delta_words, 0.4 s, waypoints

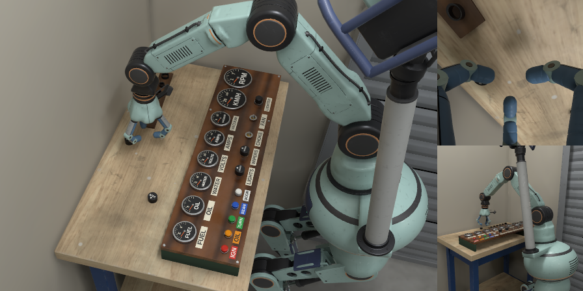R -152 1034 929, -3 100 0, 33 1 -94, 41, tips 0 -29 132, 25 14 132, -25 14 132. Camera 1084, 4 75 66, 100 -5 0

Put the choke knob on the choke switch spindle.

R left 52 down 18 away 14 ccw 7 tipleft 1 close 1t500499500i500500500m500500500
